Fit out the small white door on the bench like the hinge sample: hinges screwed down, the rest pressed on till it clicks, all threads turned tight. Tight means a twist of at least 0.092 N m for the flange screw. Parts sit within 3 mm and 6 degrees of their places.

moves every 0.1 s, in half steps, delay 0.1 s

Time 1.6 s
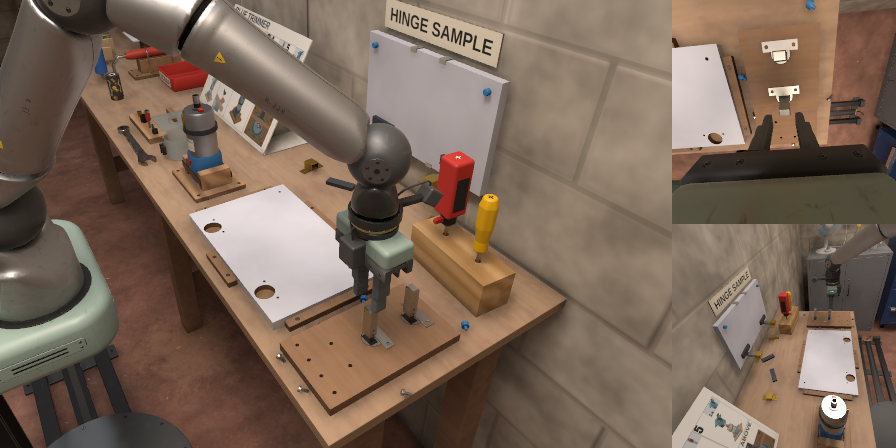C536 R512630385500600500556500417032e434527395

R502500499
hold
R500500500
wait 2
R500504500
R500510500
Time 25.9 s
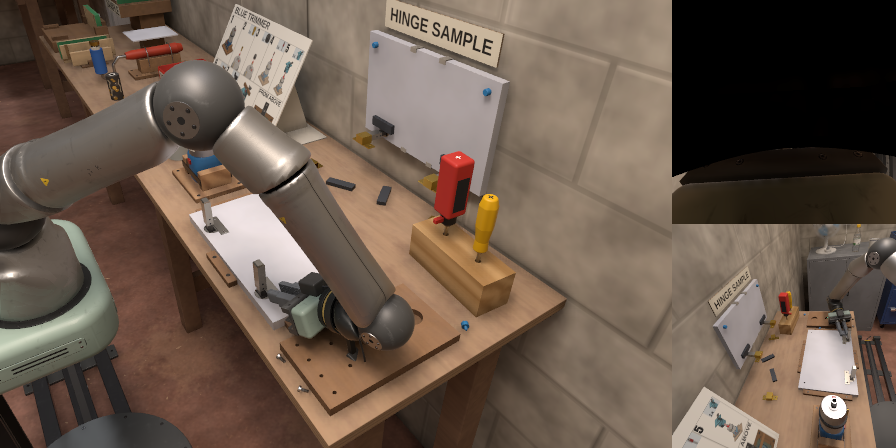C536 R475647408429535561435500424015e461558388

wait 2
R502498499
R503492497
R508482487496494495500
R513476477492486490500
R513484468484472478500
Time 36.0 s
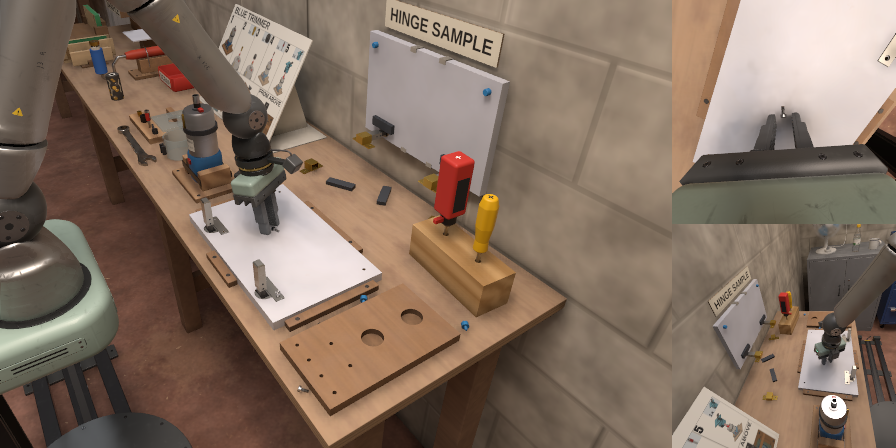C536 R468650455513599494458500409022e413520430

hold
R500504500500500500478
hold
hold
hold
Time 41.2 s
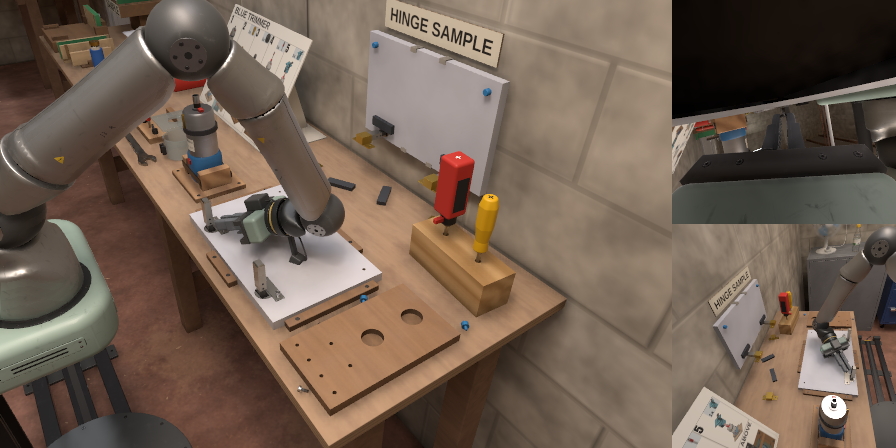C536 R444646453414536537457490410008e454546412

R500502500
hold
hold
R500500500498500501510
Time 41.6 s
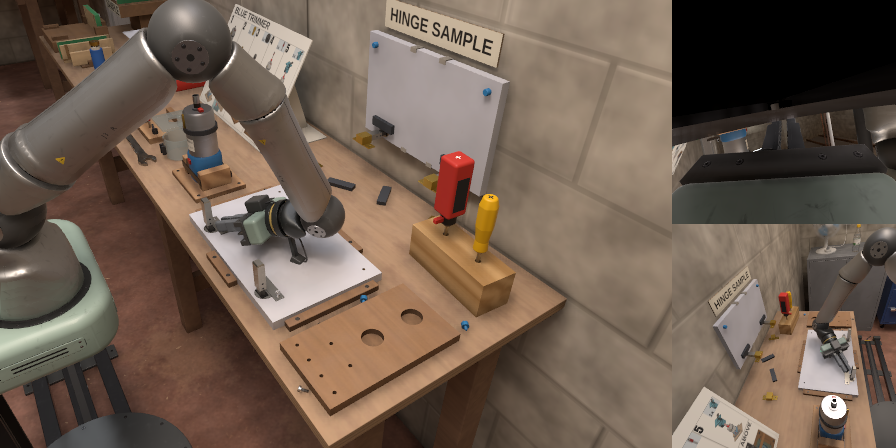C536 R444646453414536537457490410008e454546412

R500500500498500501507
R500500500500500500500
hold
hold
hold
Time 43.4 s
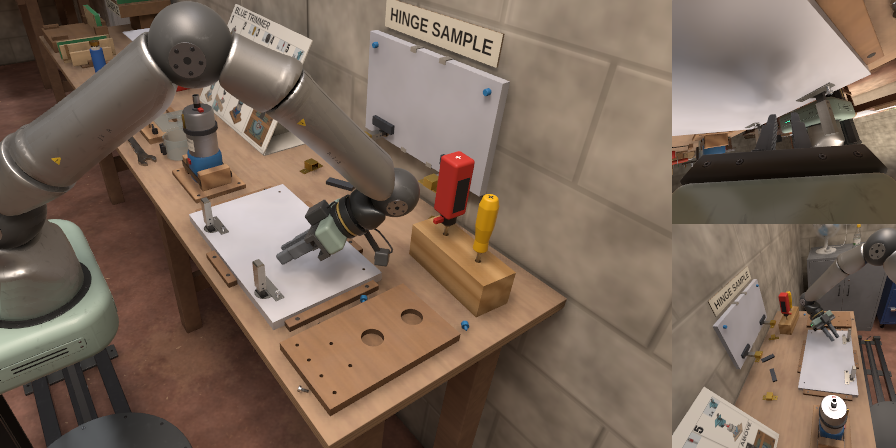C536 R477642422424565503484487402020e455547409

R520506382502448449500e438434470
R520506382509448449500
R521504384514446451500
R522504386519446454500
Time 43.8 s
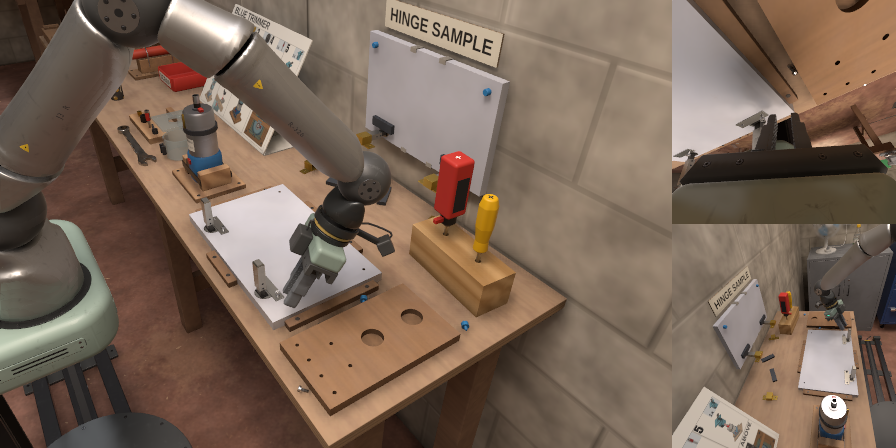C536 R482643396457588483519491402020e442533403

R520504386526446456500
R520502388529446461500
R520504399527450468500
R513508429520466479500
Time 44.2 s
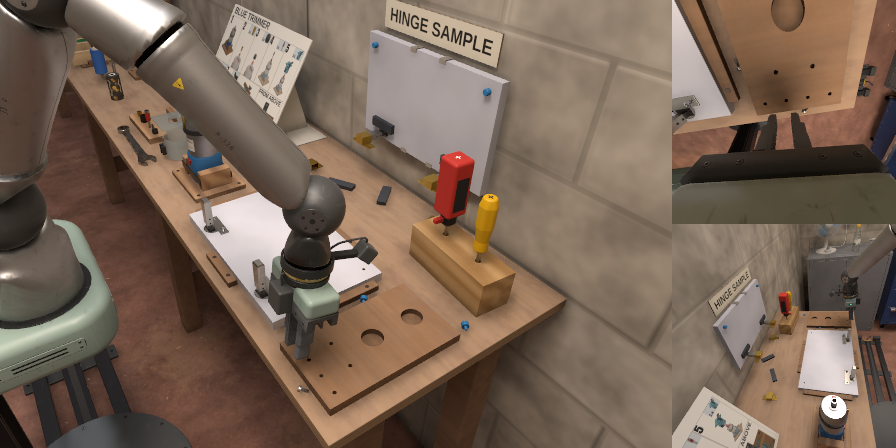C536 R487644371491599492555498416020e428524389

R506510460513480487500
R504508486
R501504497
hold
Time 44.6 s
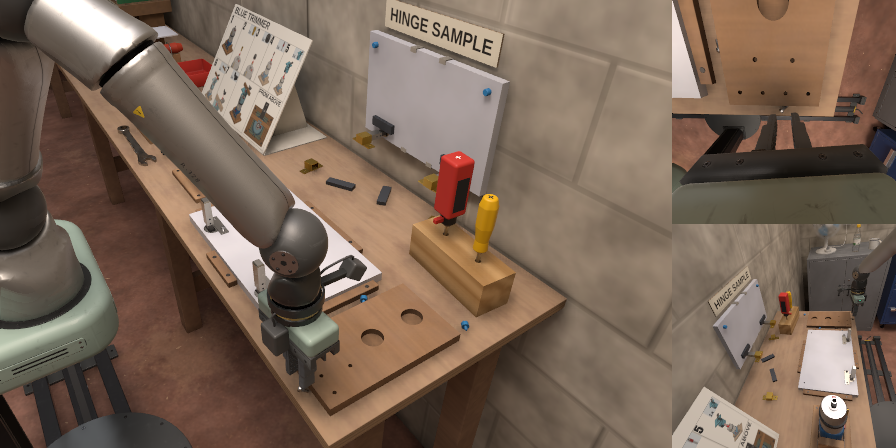C536 R488646364500600500565500424020e424525380

R500502500500500500500
hold
R500500500
hold
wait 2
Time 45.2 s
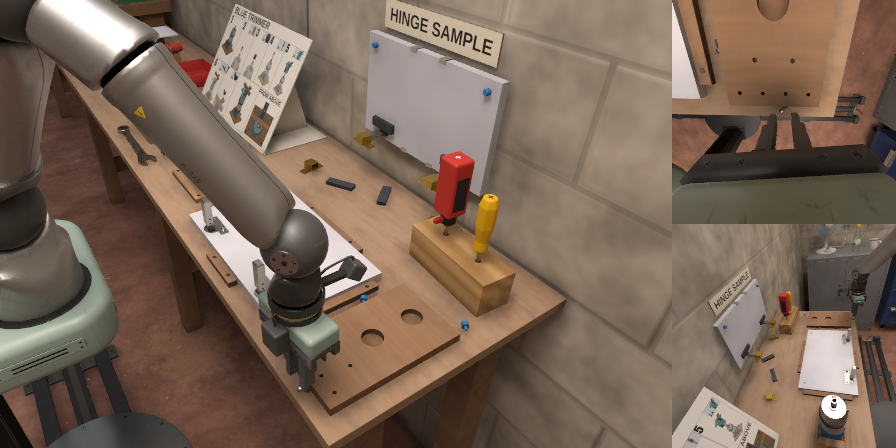C536 R488646364500600500565500424020e425525379

R500504500
R499508498
R497514499
R497518499
R500520500
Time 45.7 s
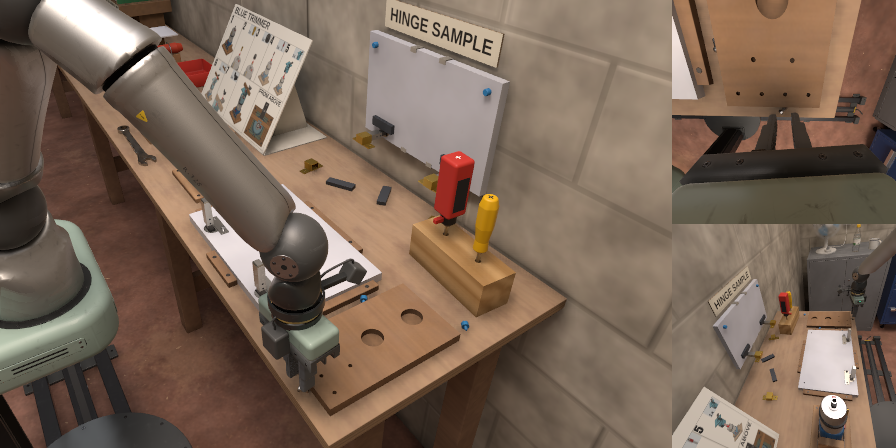C536 R488648364500600500565500424020e425525379

R500518500
R500516500
R500514500
R500510500
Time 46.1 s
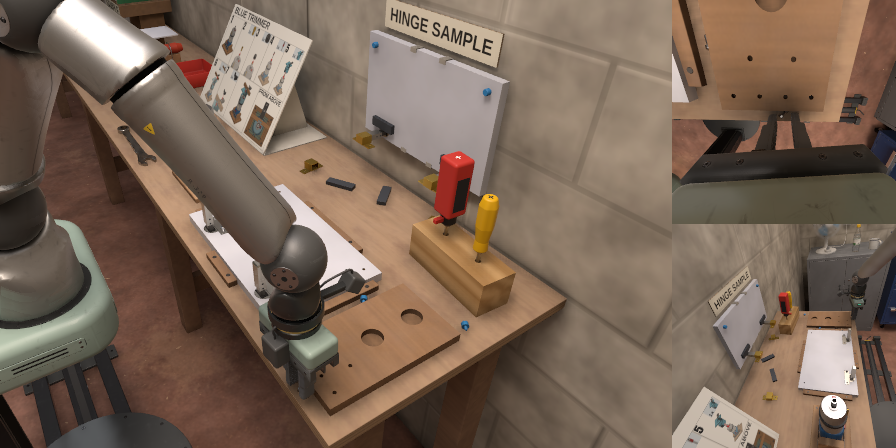C536 R488652363500600500565500424020e428527378

hold
hold
hold
R500502500
R500504500
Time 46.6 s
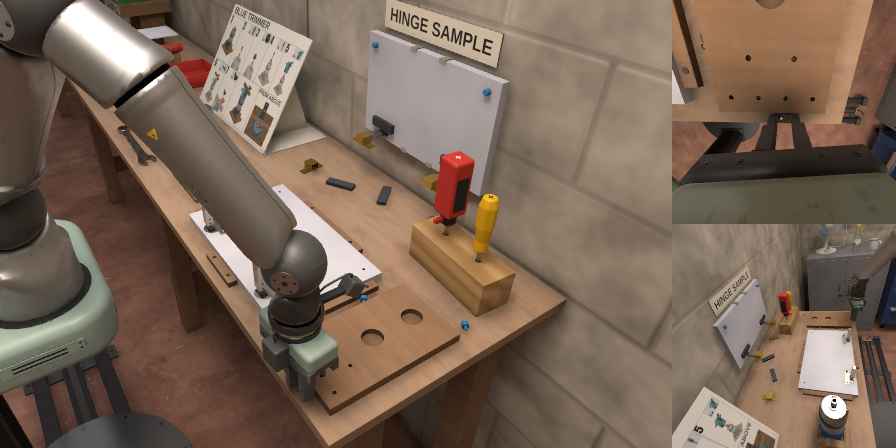C536 R488653363500600500565500424020e428528378

R500506500
R500510500
R500508500
R500504500
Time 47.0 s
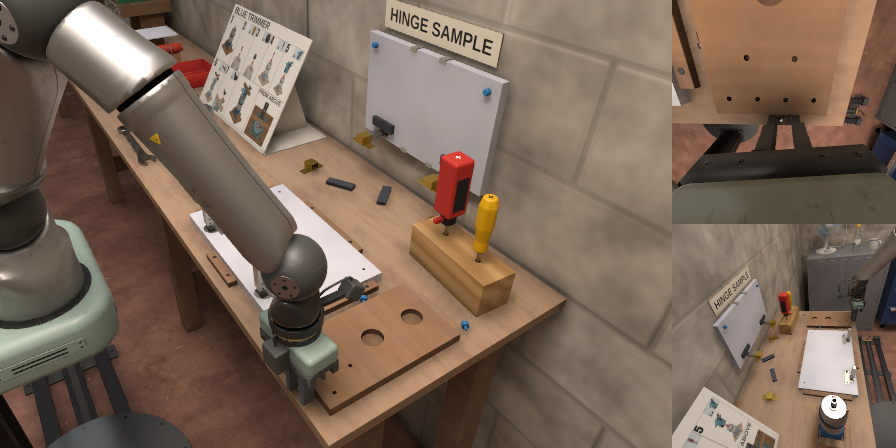C536 R488655363500600500565500424020e429528377

hold
hold
R500504500500500500480
hold
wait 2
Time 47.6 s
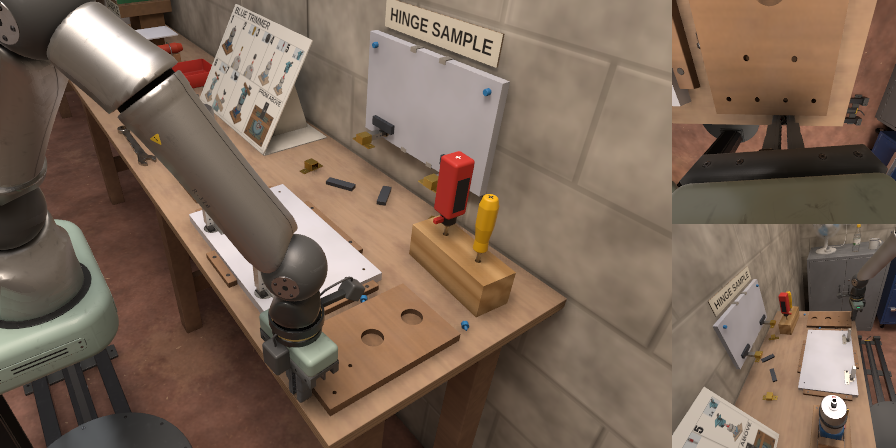C536 R488655363500600500565500424007e429528377

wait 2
R501500502
R499492503
R498474507500498500500
R499460515500494500500
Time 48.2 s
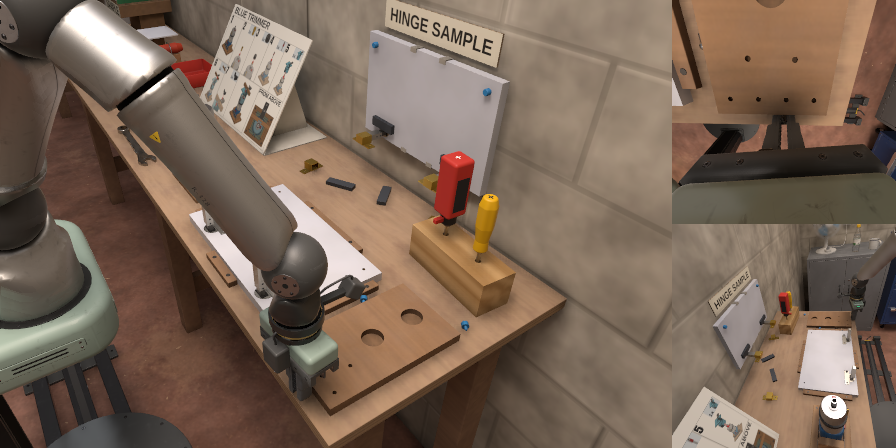C536 R488653364500600500565500424008e429528378

R497462547500486500500
R492472580500476500500
R489486607500468500500
R487496620500464500500
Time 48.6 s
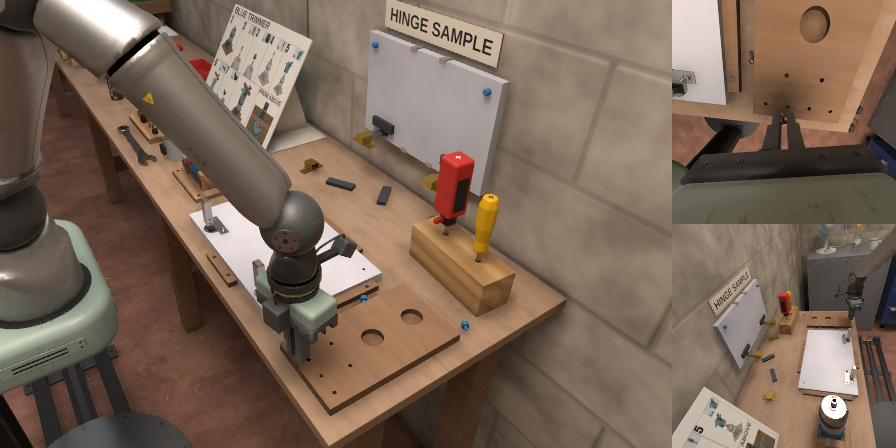C536 R486646377500600500575500434008e424523383

R486498626500462500500
R486498626501462502500
R488498624501464502500e504498530
R488500624502464499500e506500532
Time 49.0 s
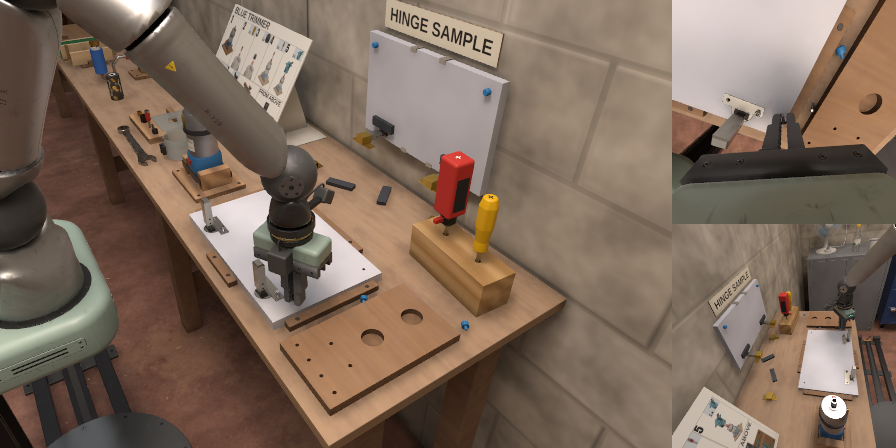C536 R483646404500600499591500458008e423521393

R486500624502462499500e510502537
R487500620500464500500
R489506600500470500500
R491514576502478499500
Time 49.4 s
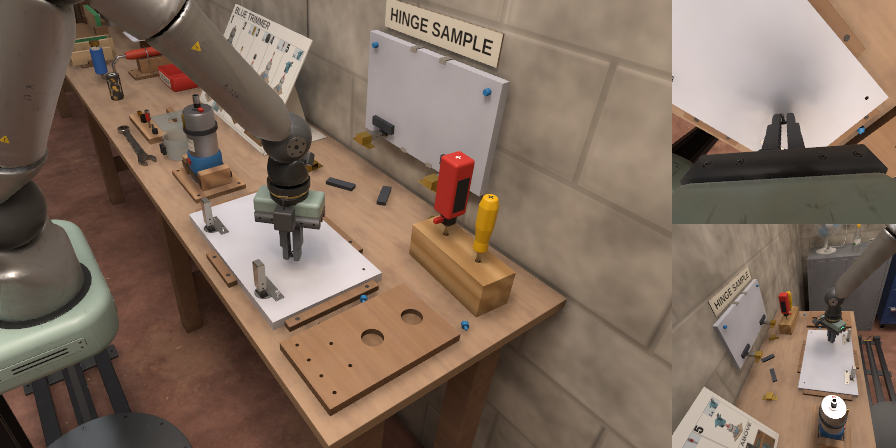C536 R481646431500600499599500484008e425521401

R497520541502488499500
R499520515
R501514502
R500508500
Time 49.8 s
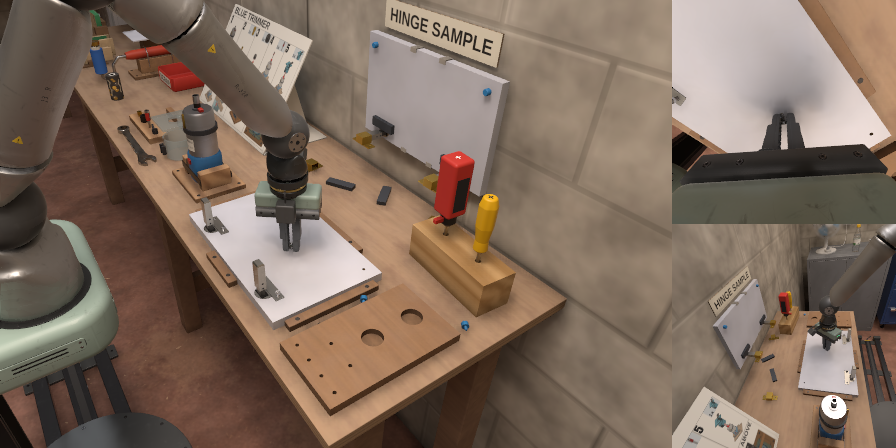C536 R480650439500600500600500492008e429523405

hold
hold
R500500500500500500510
hold
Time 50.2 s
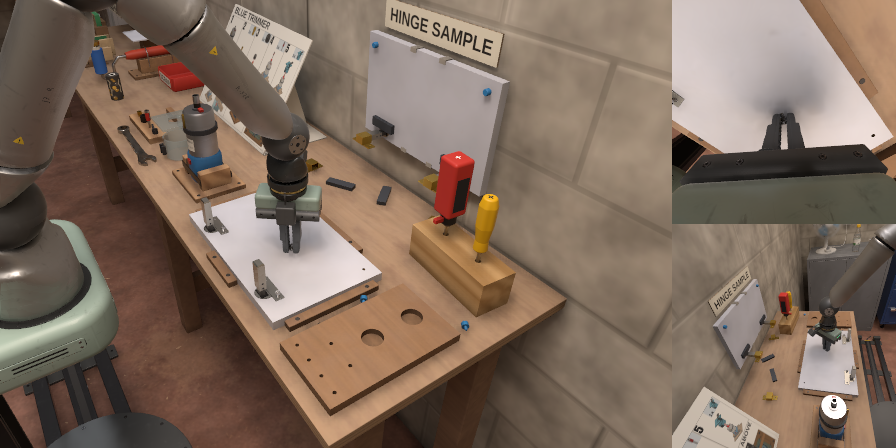C536 R480650439500600500600500492008e429524405

hold
hold
hold
hold
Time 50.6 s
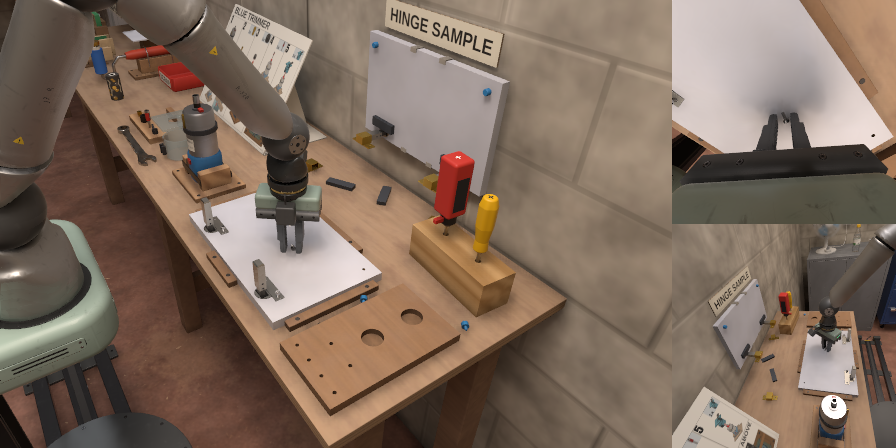C536 R480650439500600500600500492018e429524405

hold
hold
hold
R500496500
R499488498500498500500
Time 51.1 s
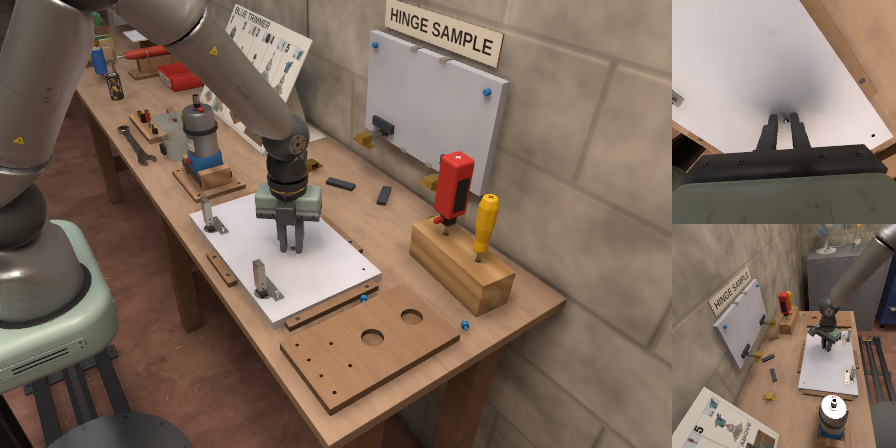C536 R480650439500600500600500492018e429524405

R501476497504490501500
R503466497509480501500
R506468494515466499500
R506474492517458501505
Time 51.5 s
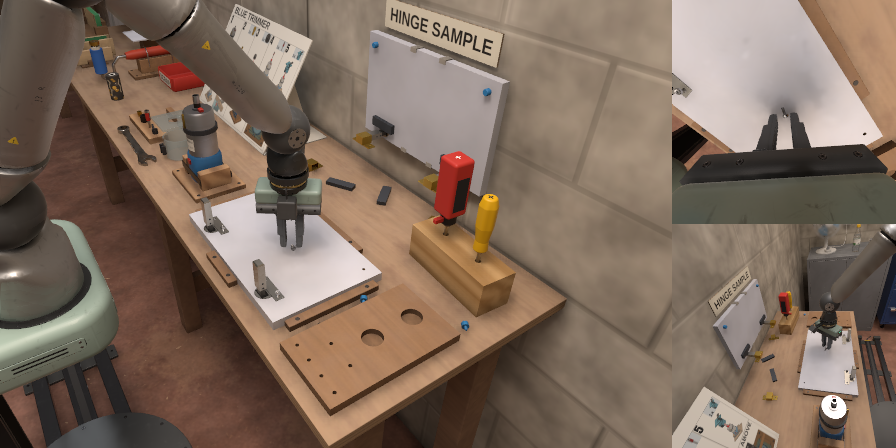C536 R480645438500600503600500500018e427522402

R504484492515468501500
R503492497509482501500
R502496499503492501500
hold
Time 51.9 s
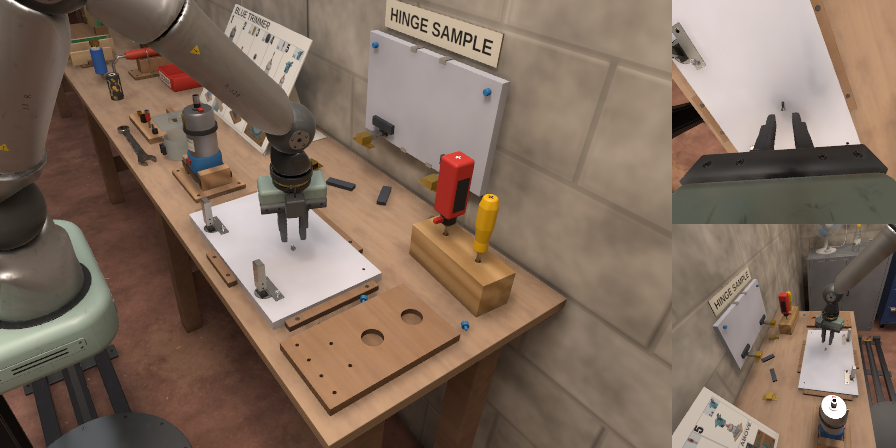C536 R481641437497599513597500523023e426522394

hold
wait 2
R498506501500498500500
R498512501
R500526500500498500500
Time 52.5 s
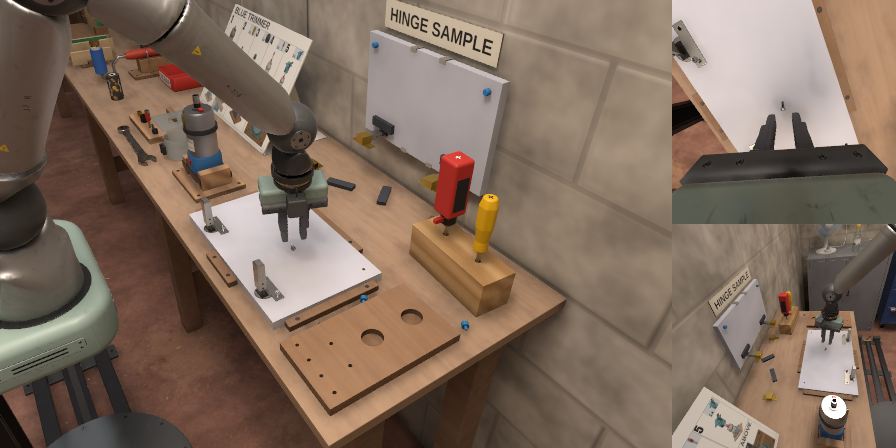C536 R481642437497599513597500525023e426522394

R500536500
R500536500500498500500
R498526501
R500516500
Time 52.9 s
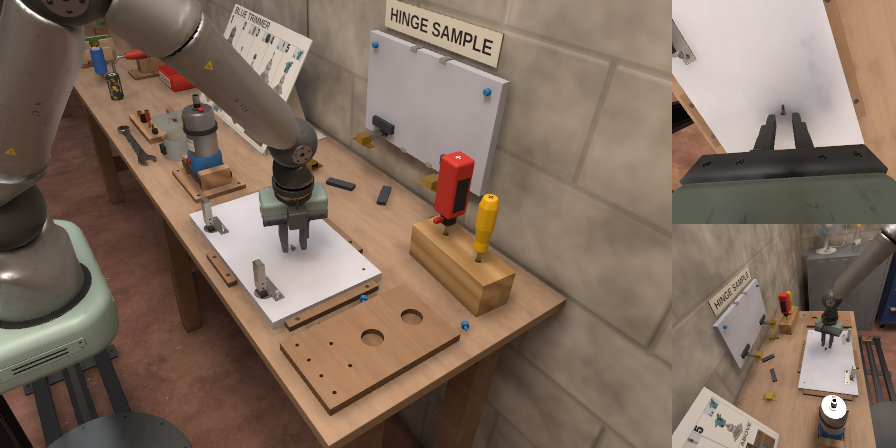C536 R481648437496599513597500526023e431525394

hold
hold
R500504500500500500477
hold
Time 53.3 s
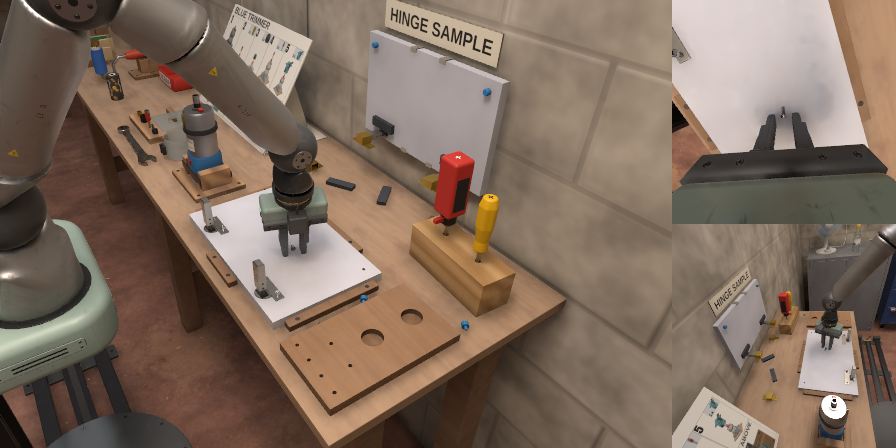C536 R481650437496599513596500526023e432526394

hold
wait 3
R502500499
R500494500
R499476498498500501500
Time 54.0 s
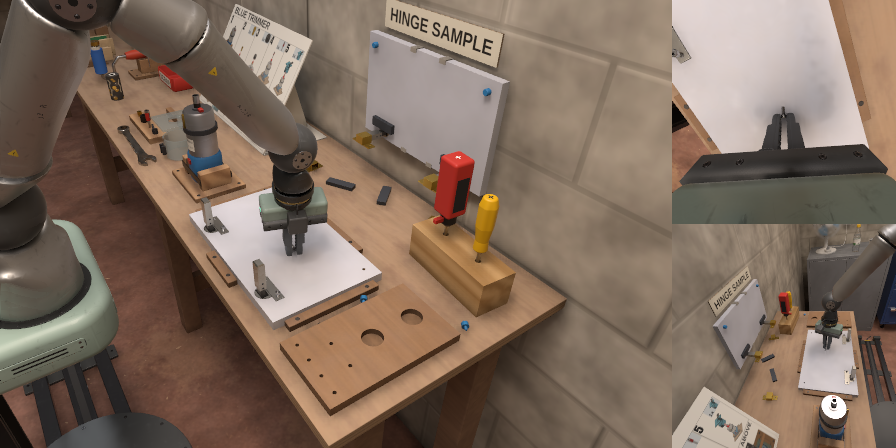C536 R481650437496599513596500526008e432526394

R496460495493500498500
R491462486475498494500
R484474476456498489500
R481486468440498484500
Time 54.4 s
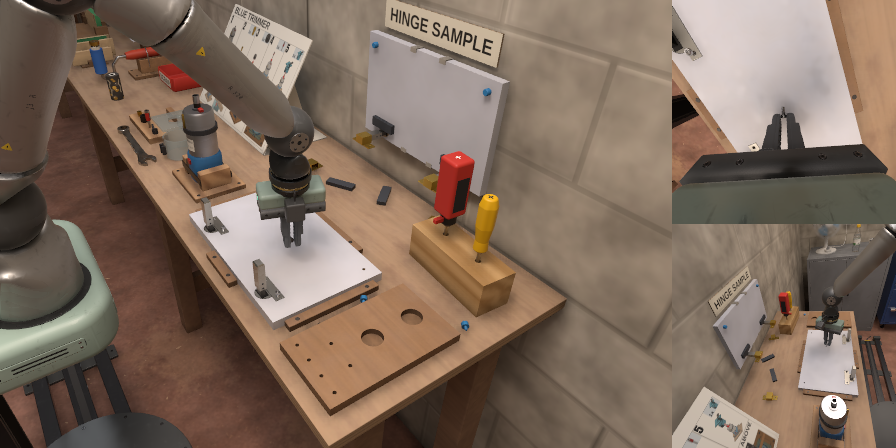C536 R480643436498600505596500527008e426522398

R479494461431496481500e489496575
R480498458428496479500
R479498456427496477500
R478498459427496477500
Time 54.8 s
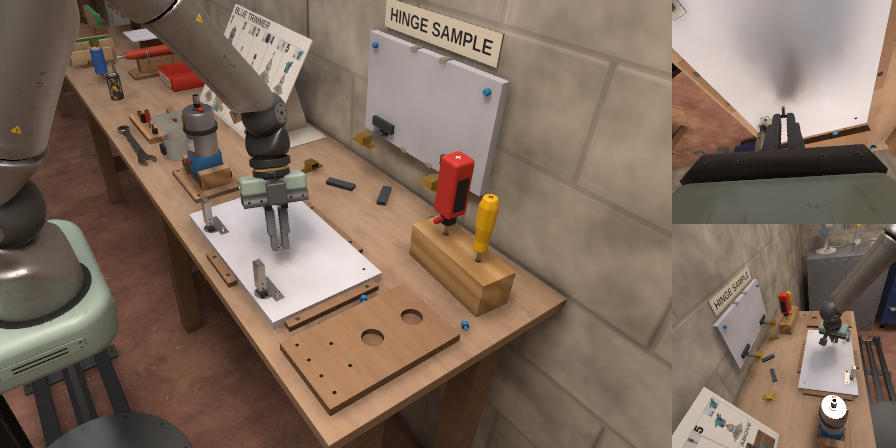C536 R476641427512590458596501529008e422520414

R481498460427496477500
R483500461432496478500
R483502468441496479500
R487506479460498488500
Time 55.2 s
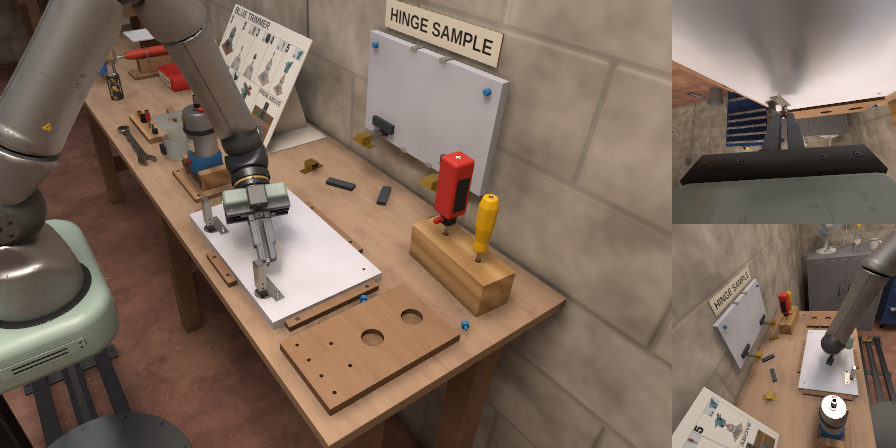C536 R471641419527553420595500532008e430529432

R494510489479498494500
R498508494
hold
R500502500
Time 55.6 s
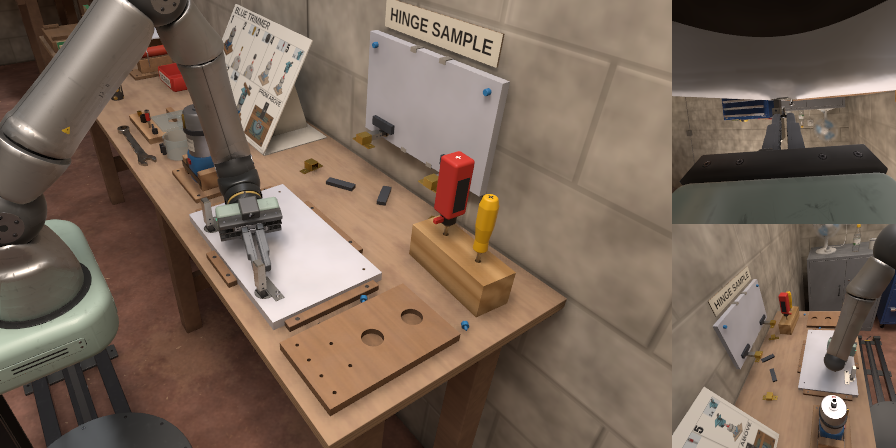C536 R470642416531535412594500533008e435537441

hold
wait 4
R501502502
R501506502
R501508502
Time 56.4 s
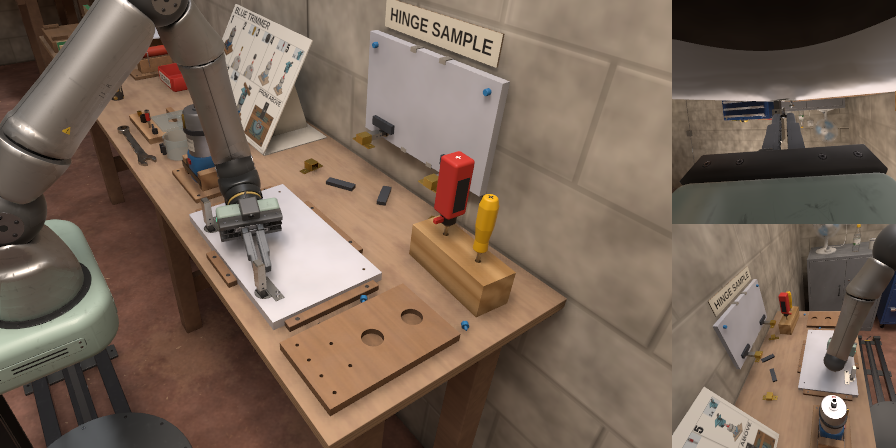C536 R470643416531535412594500533008e436537441

R501510502
R501510502
R501510502
R500510500
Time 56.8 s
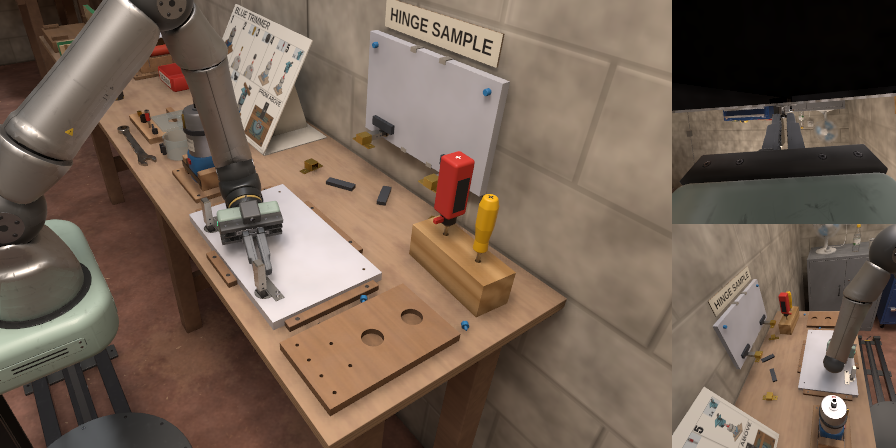C536 R470645416531535412594500533008e437539442

hold
R502504499
R500502500
hold
hold
